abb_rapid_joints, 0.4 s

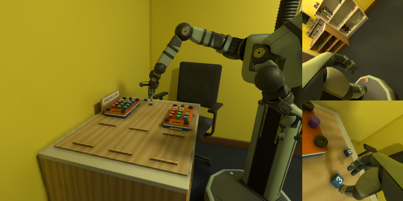R joints 115 24 -9 87 41 -17 70, 417 -535 57, -1 0 -100, -36 -93 0, 32, tips 12 17 104, 20 62 105, 5 62 106, -9 34 55. L joints 128 15 34 111 67 -48 129, 358 238 151, 1 0 -100, 86 -50 1, 35, tips 12 -15 104, 20 -63 105, 6 -63 105, -9 -34 56. Torso joints 713. Base. Camera 948 436 433, -45 -83 -33, -88 48 0
T_ROB_R: MoveAbsJ [115.0,24.3,-9.0,86.9,41.0,-17.2,69.8], vmax, fine, tool0;
T_ROB_R: g_MoveTo 32.1;
T_ROB_R: Set_thumb [12.3,17.2,104.4];
T_ROB_R: Set_index [20.0,62.1,105.3];
T_ROB_R: Set_middle [4.9,61.7,105.6];
T_ROB_R: Set_ring [-8.6,34.1,55.0];
T_ROB_L: MoveAbsJ [127.5,14.9,34.1,110.6,67.4,-48.1,129.3], vmax, fine, tool0;
T_ROB_L: g_MoveTo 34.9;
T_ROB_L: Set_thumb [12.3,-15.3,104.2];
T_ROB_L: Set_index [20.3,-62.7,105.2];
T_ROB_L: Set_middle [5.6,-63.1,105.2];
T_ROB_L: Set_ring [-8.7,-33.9,55.5];
Set_torso [712.6];
Set_base [0.0,0.0,0.0];

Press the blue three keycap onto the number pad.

T_ROB_R: MoveAbsJ [112.4,24.6,-8.4,85.0,40.4,-16.9,70.3], vmax, fine, tool0;
T_ROB_R: Set_thumb [12.3,16.6,104.6];
T_ROB_R: Set_index [20.0,62.5,105.3];
T_ROB_R: Set_middle [4.9,61.6,105.6];
T_ROB_R: Set_ring [-8.7,34.1,55.1];
T_ROB_L: MoveAbsJ [127.5,14.9,34.1,110.5,67.5,-48.1,129.2], vmax, fine, tool0;
T_ROB_L: g_MoveTo 35.2;
T_ROB_L: Set_thumb [12.5,-15.2,104.2];
T_ROB_L: Set_index [20.3,-62.5,105.1];
T_ROB_L: Set_middle [5.7,-63.2,105.3];
T_ROB_L: Set_ring [-8.7,-33.8,55.6];
Set_base [0.0,0.1,0.0];
